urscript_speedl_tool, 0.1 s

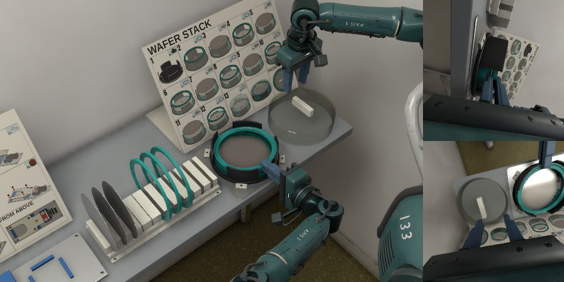R 193 879 986, -1 100 0, -78 -1 -62, 44. L 113 996 811, -61 9 79, -6 -100 8, 6. Base. Camera 1920, -2 74 67, 100 2 0

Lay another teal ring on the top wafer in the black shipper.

speedl(in_tool([0.000, 0.000, 0.000, 0.00, 0.00, 0.00]), a=5) # right
rq_move(153) # right
speedl(in_tool([-0.004, 0.000, 0.008, 0.00, 0.00, 0.00]), a=5) # left
rq_move(218) # left
set_base([0.000, 0.000, 0.00])
